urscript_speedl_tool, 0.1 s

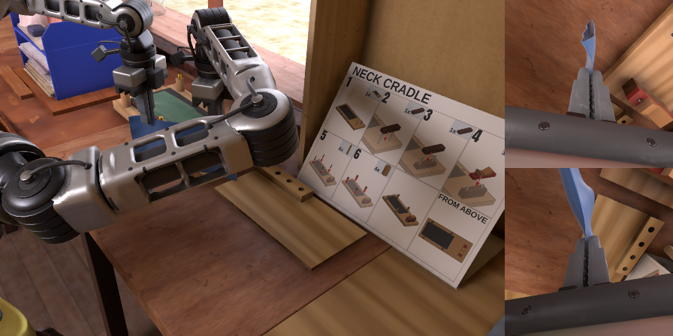R -68 447 809, 1 100 2, 31 -2 95, 2. L -217 447 859, 1 100 2, 44 -2 90, 2. Base. Camera 1517, 1 56 83, 100 -1 0

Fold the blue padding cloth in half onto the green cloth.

speedl(in_tool([0.074, 0.034, -0.015, -0.08, -0.02, 0.21]), a=5) # right
rq_move(246) # right
speedl(in_tool([0.087, 0.043, -0.012, -0.06, 0.08, 0.13]), a=5) # left
rq_move(244) # left
set_base([0.000, 0.000, 0.00])
